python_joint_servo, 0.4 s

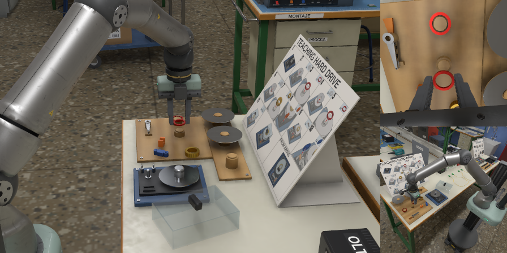R joints 48 45 15 79 -13 58 -31, 520 -383 57, 0 0 -100, 1 -100 0, 33. Torso joints 512. Camera -778 -271 712, 88 -10 -46, -11 -99 0
arm.servo_j([0.839, 0.778, 0.268, 1.379, -0.223, 1.015, -0.536])
arm.gripper.move(0.033)
torso.move(0.512)

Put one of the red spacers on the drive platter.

arm.servo_j([0.949, 0.612, 0.271, 1.650, -0.197, 0.909, -0.611])
arm.gripper.move(0.028)
